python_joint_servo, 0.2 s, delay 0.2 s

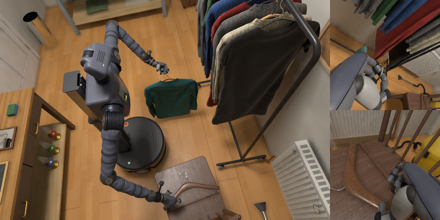R joints -32 44 5 68 -58 10 147, 296 -569 548, 30 32 -90, 72 -69 0, 28, tips 16 17 107, 16 76 108, 6 44 74, -10 40 66, -22 39 60. L joints 18 87 -71 114 54 23 98, 392 270 815, 17 -95 -26, -92 -24 30, 0, tips 17 -39 104, 20 -50 106, 6 -45 62, -10 -43 55, -22 -42 50. Torso joints 644. Camera 388 -767 2151, -3 48 -88, 98 -15 -12
right.servo_j([-0.563, 0.763, 0.094, 1.182, -1.010, 0.166, 2.564])
right.gripper.move(0.028)
right.move_thumb(0.016, 0.017, 0.107)
right.move_index(0.016, 0.076, 0.108)
right.move_middle(0.006, 0.044, 0.074)
right.move_ring(-0.010, 0.040, 0.066)
right.move_little(-0.022, 0.039, 0.060)
left.servo_j([0.308, 1.524, -1.243, 1.992, 0.944, 0.397, 1.711])
left.gripper.move(0.000)
left.move_thumb(0.017, -0.039, 0.104)
left.move_index(0.020, -0.050, 0.106)
left.move_middle(0.006, -0.045, 0.062)
left.move_ring(-0.010, -0.043, 0.055)
left.move_little(-0.022, -0.042, 0.050)
torso.move(0.644)

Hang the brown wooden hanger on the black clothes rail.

right.servo_j([-0.589, 0.749, 0.105, 1.156, -0.973, 0.090, 2.597])
right.move_thumb(0.016, 0.017, 0.106)
right.move_index(0.016, 0.077, 0.108)
right.move_middle(0.007, 0.044, 0.075)
right.move_ring(-0.010, 0.040, 0.067)
right.move_little(-0.021, 0.039, 0.060)
left.servo_j([0.308, 1.526, -1.242, 1.994, 0.947, 0.397, 1.708])
left.move_thumb(0.019, -0.047, 0.100)
left.move_index(0.022, -0.043, 0.101)
left.move_middle(0.006, -0.044, 0.066)
left.move_ring(-0.010, -0.042, 0.058)
left.move_little(-0.021, -0.041, 0.054)
